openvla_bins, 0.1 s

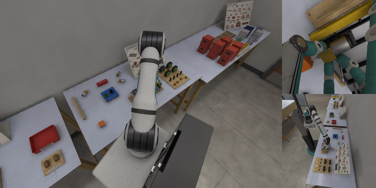R 88 -127 1080, 2 60 80, -72 56 -41, 24, tips 0 -20 145, 95 -31 143, 12 17 145, -12 16 145, -98 -32 141. Base. Camera 1735, 0 -59 -81

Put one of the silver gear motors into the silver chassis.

128 128 128 128 128 128 15 128 128 128 128 128 128 128 128 128 128 128 128 128 128 128 128 128 128
